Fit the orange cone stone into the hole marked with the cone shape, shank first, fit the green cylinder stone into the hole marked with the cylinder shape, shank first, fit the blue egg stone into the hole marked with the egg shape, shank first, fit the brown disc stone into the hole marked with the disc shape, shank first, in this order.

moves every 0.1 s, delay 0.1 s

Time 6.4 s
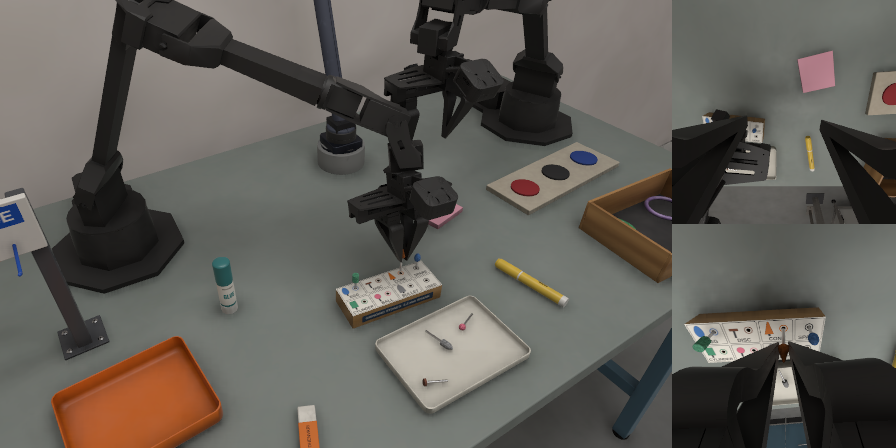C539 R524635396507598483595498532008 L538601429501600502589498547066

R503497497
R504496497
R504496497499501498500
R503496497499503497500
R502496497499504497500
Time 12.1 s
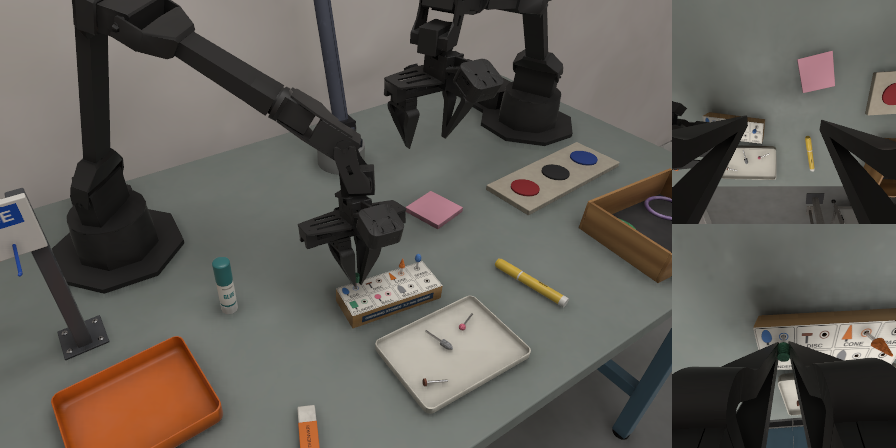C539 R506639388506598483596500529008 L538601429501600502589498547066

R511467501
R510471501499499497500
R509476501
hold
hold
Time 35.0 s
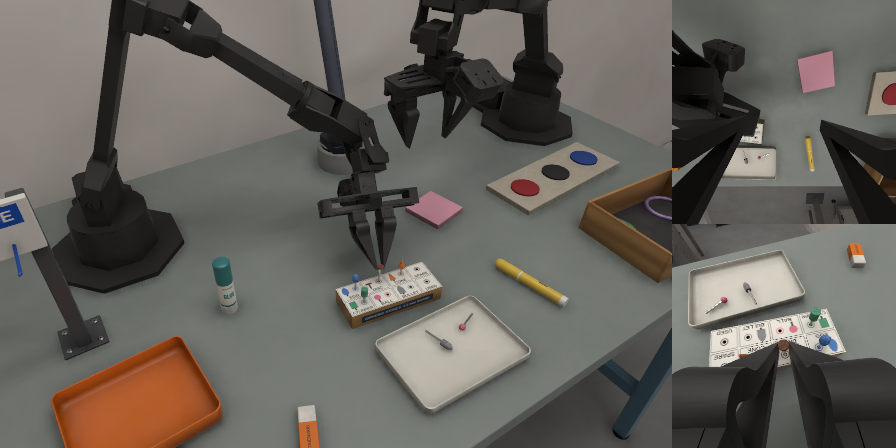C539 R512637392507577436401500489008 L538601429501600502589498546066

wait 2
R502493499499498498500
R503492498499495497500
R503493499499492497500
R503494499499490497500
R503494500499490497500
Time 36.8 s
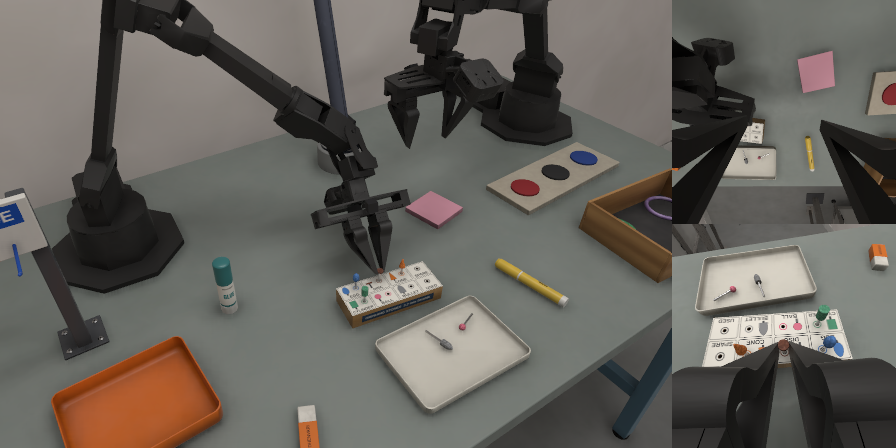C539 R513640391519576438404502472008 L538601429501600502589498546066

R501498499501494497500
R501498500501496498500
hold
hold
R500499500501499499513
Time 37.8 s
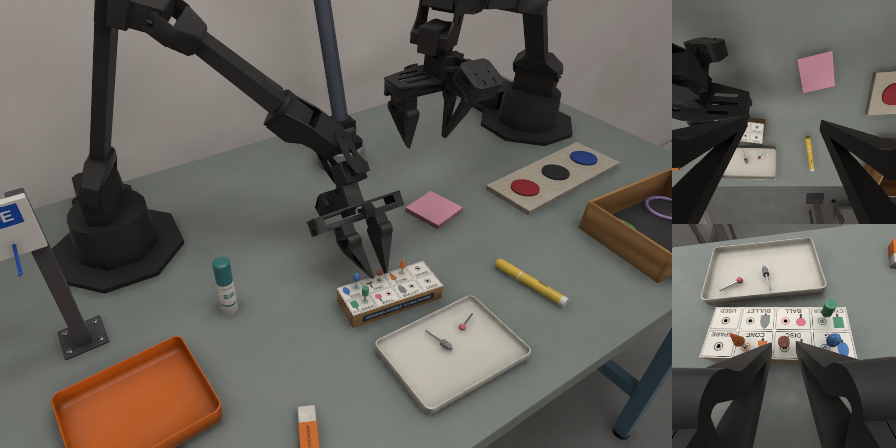C539 R513641392525576440406504465021 L538601429501600502589498546066

R504468498502500498500
R505455499504500497500
R502445500509500498519
R496441504516500501500
R492440508523499503500
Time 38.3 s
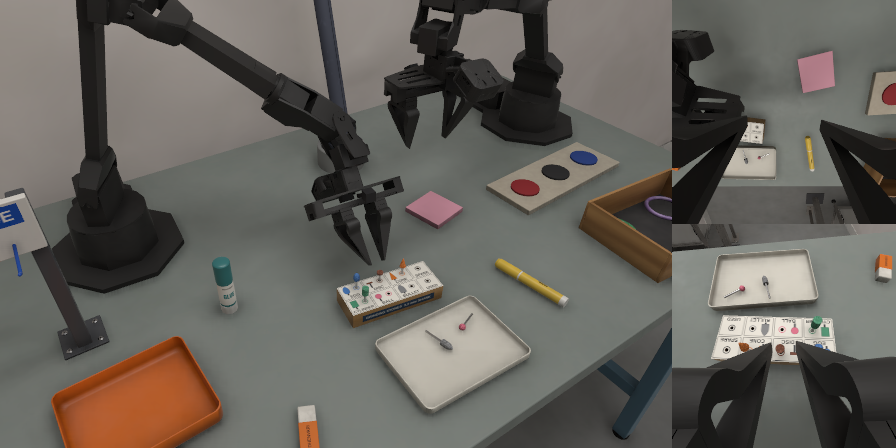C539 R511633392522581445407501463026 L538601429501600502589498546066

R489442511528499505500
R490448512528499505500
R491456511525500503500
R495465509518500501500
hold
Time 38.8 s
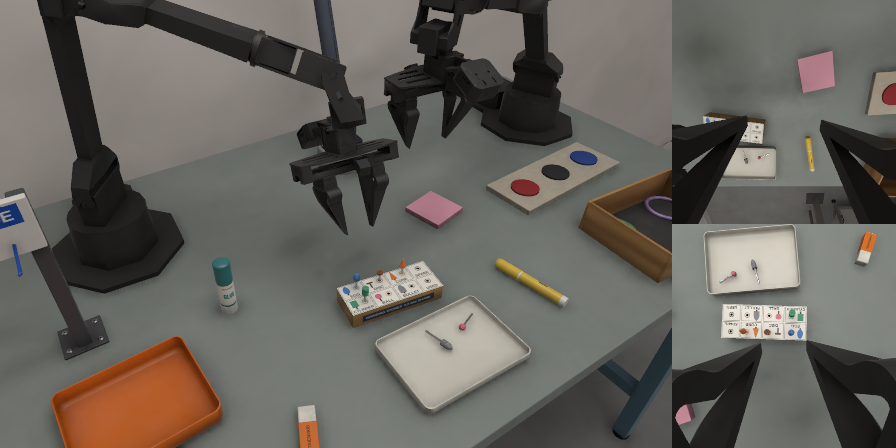C539 R505617397511597478408502462040 L538601429501600502589498546066

hold
R504483500
hold
hold
hold
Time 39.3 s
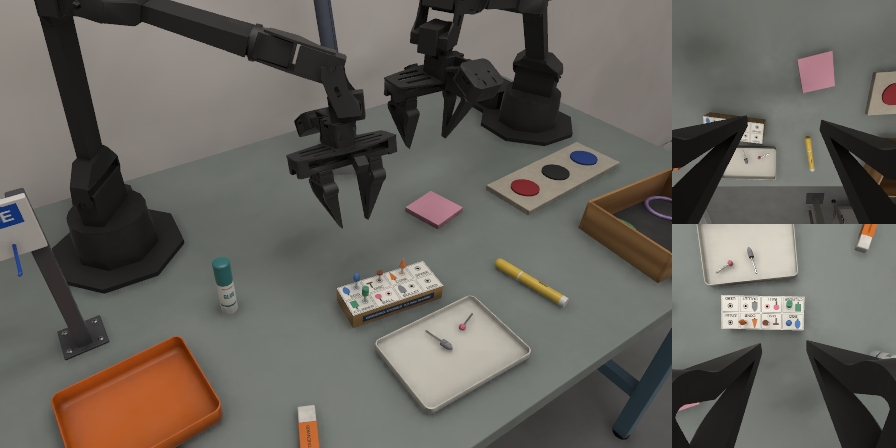C539 R505616398510598482407503462040 L538601429501600502589498546066

hold
hold
hold
hold
hold
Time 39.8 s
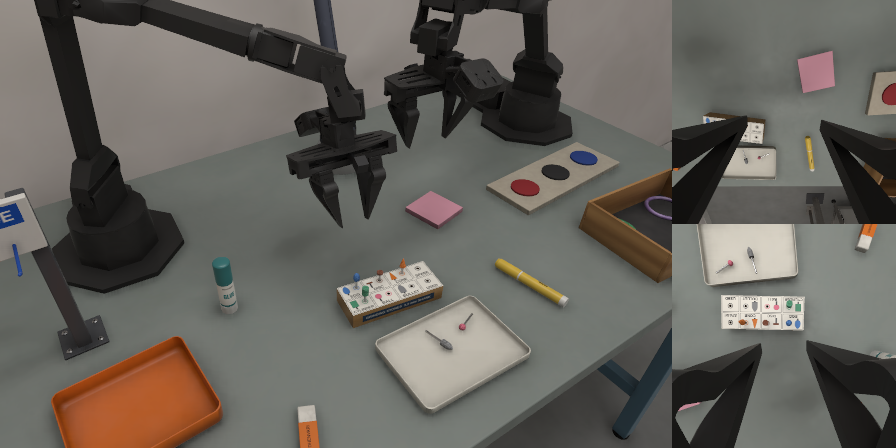C539 R505616398510598482407503462040 L538601429501600502589498546066

hold
hold
hold
hold
hold
hold
hold
hold
hold
hold
hold
hold
hold
hold
hold
hold
hold
hold
hold
hold
hold
hold
hold
hold
hold
hold
hold
hold
hold
hold
R504485498
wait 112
done
